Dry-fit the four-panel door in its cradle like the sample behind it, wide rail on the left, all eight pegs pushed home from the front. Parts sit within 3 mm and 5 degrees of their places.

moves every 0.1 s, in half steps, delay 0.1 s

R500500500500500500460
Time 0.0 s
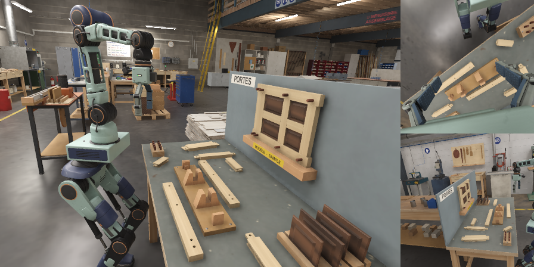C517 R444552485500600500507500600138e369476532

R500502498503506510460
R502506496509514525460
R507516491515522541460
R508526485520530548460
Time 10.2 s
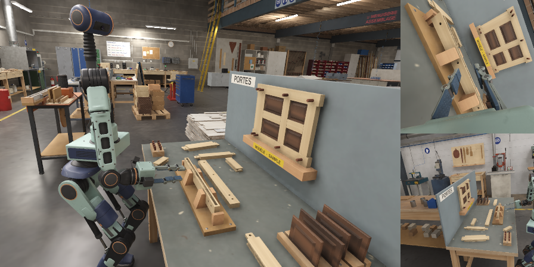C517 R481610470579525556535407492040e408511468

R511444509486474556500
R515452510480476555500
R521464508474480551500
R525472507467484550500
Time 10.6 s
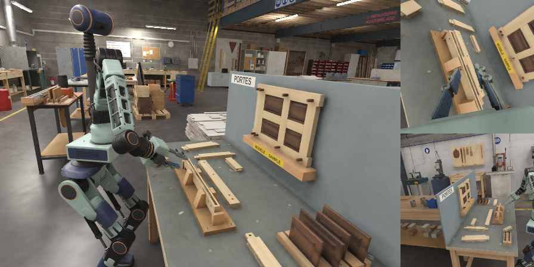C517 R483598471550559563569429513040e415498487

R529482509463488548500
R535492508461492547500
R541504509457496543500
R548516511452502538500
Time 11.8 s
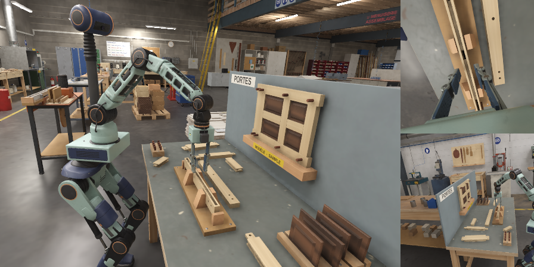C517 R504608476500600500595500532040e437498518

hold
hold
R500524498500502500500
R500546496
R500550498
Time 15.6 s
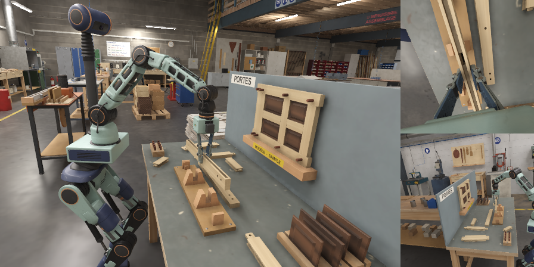C517 R512599484500600500591500541022e439496521

B515476568
B515477567
B513478562
B511481553
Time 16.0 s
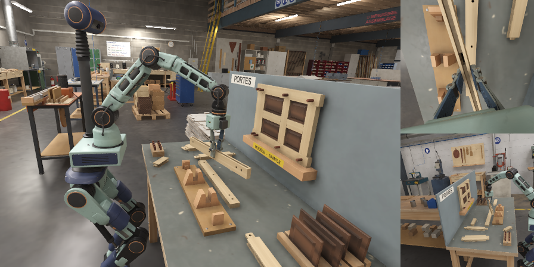C517 R525599503499600500581501559022e446496525

B508486539
B505492523
hold
hold
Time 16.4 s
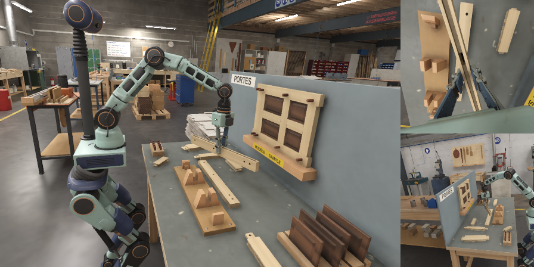C517 R530599511499600500576501565022e449496527

hold
hold
hold
R491482495500482500500
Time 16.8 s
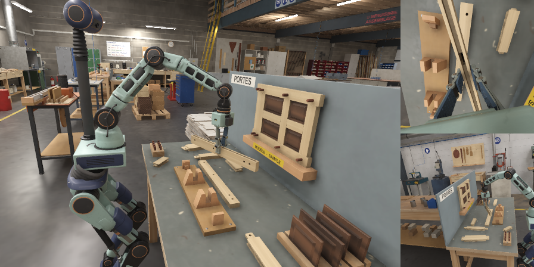C517 R529599511500600500576500565022e449496527

R483468488498462500500
R474466481498448500500
R467476478498440500500
R465486472498438500500
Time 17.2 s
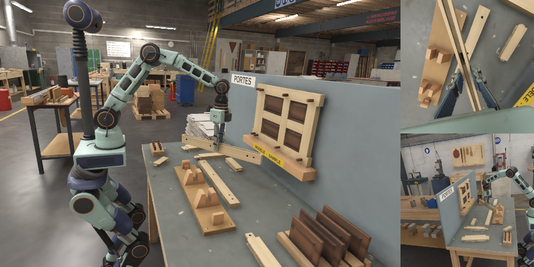C517 R524594507500600499547501588022e443491523

R464492470498438500500
R466496470500438502500
R466498468500438502500
R468502467498436500500
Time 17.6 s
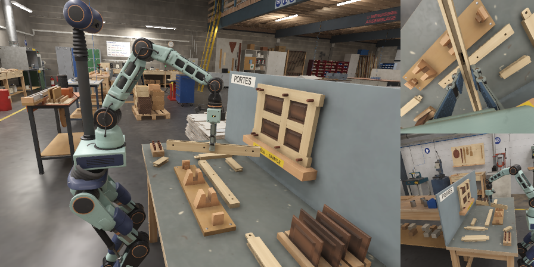C517 R517593500500600498501502600022e437487518

R470502469498436500500
R472504469500438500500
R474506467500438500500
R476508467500436500500
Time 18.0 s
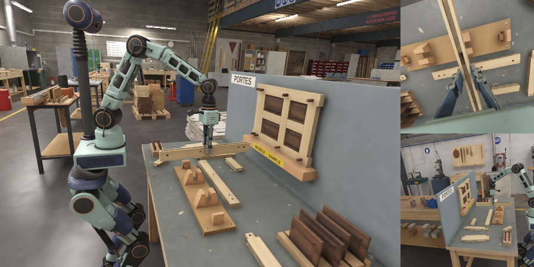C517 R511594493502600499454502589022e432485514

R478508468500438502500
R480510470498438502500
R482512470498438500500
R484512470500436500500
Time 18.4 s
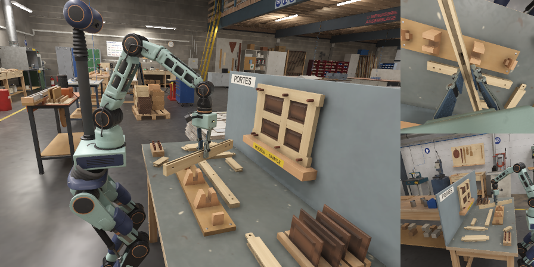C517 R507597486502600499418502557022e431484509

R484514470500438502500
R486518469500436502500
R491520473498436502500
R493524475498436500500
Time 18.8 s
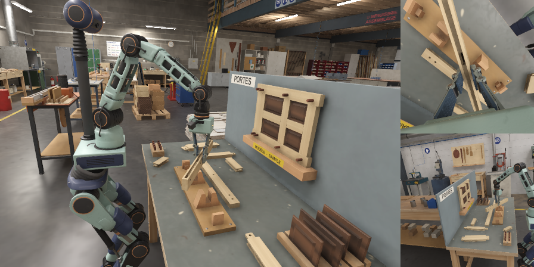C517 R504601479501600500401501512022e431485504

R494528479498440500500
R496532482500448502500
R497532490500460502500
R500520496500478500500
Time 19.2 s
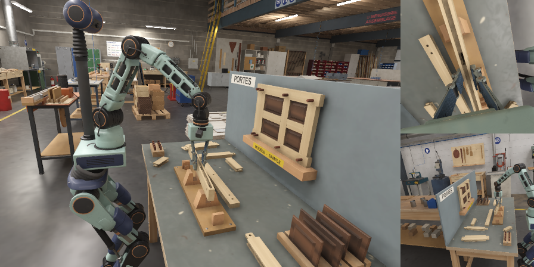C517 R503608476500600500404500473022e434488500

hold
hold
R500498500500500500500
hold
R500502500
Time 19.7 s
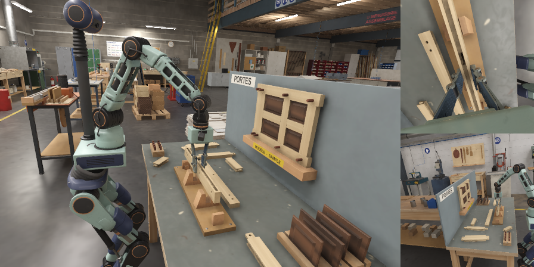C517 R503609476500600500405500469022e434488500

R502516500500498500500
R502532498
R502542498
R500540500
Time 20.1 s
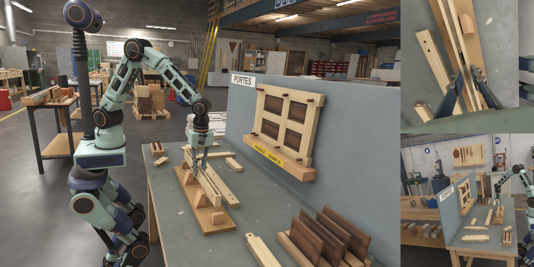C517 R504615476500600500405500469022e437490498

R500536500
R500530500
R500524500
R500520498
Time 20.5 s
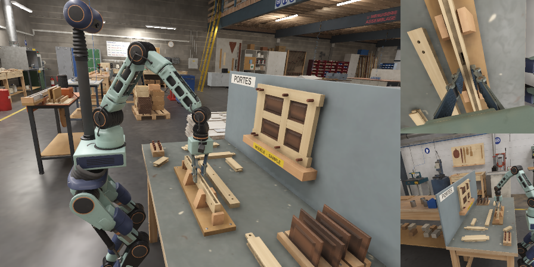C517 R503622476500600500405500469022e441493497

R500510498
hold
hold
R500502498500498500518
hold
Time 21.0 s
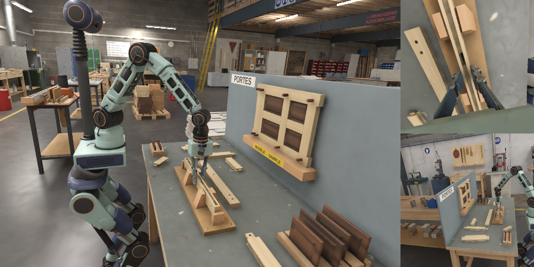C517 R503623476500600500405500469022e441493496

R500502500
hold
hold
hold
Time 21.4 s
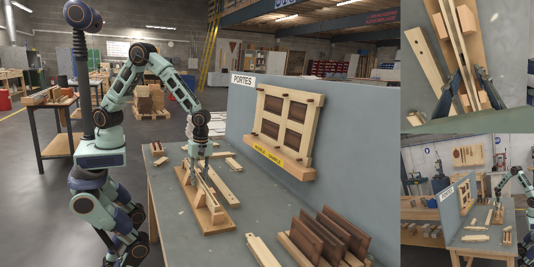C517 R503623475500600500405500468040e442493496

R500486500
R500462500
R500444504500500500522
R501436508
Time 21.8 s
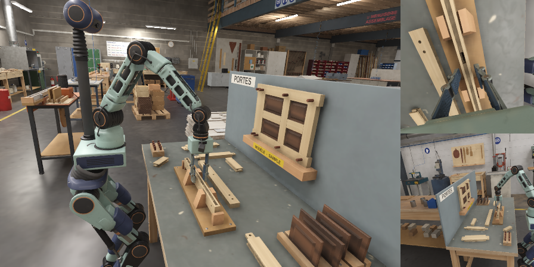C517 R503616476500600500405500468040e438490498

R506442534
R514454573498500500500
R520472604
R524488618498498502500
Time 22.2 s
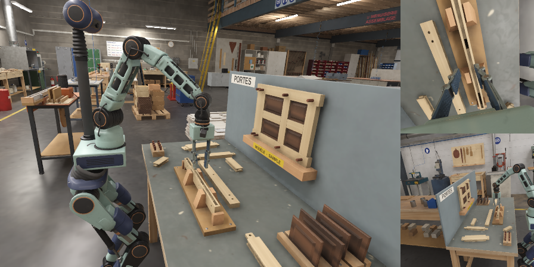C517 R506606490501600499405500468041e434486505

R522502618
R522508618
R520510621
R518512623
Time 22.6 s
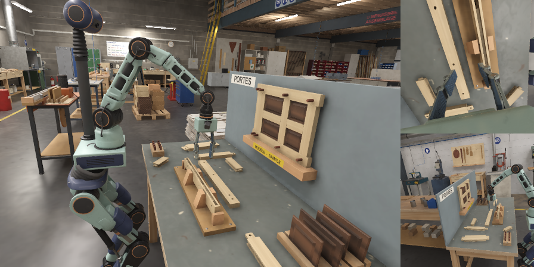C517 R510607516500600498406499467062e437487514

R513512613502502500500
R510510591
R507508564
R503504528504500500500
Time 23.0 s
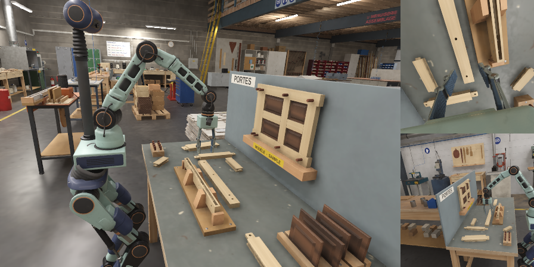C517 R512610536499600498405499468062e441490521

hold
hold
R500500500
R503498508498510500500
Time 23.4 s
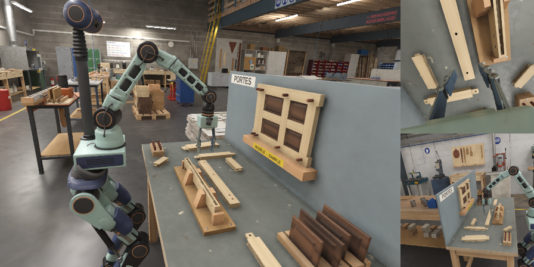C517 R512610537499600500405499468062e441490520

R510494517494526503500
R516496534491540505500
R521502546489550505500
R524508556489556505500
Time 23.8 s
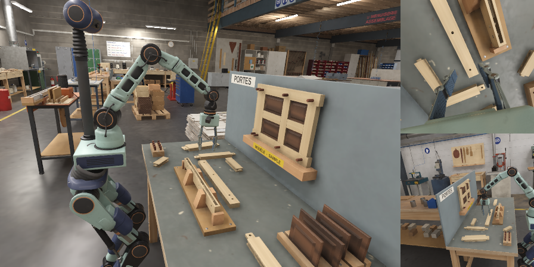C517 R515609544496600494400495495062e445493527

R525512560489556507500
R525512562489556507500
R525512564489558505500
R523510564489556505500
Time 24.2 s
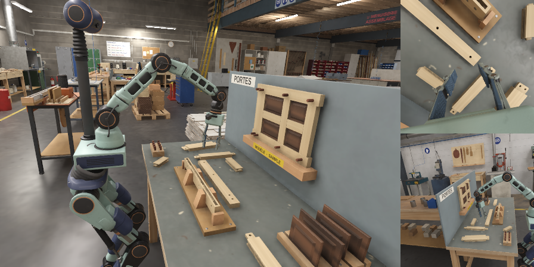C517 R520612557487599489408492538062e454504539

R522508566487556506500
R521508564487556506500
R519508562489558505500
R519512558489558505500
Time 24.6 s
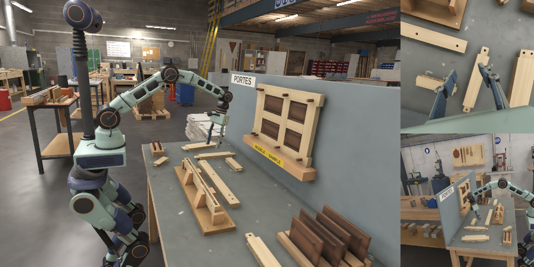C517 R524613571477596487433494574062e462519550

R516516555489556505500
R511522545489550505500
R505530526493540505500
R501526512496526502500
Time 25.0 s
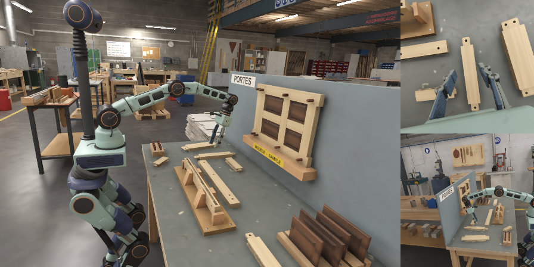C517 R526618581468594488464499593062e469536555

hold
R500502500500502500500
hold
hold
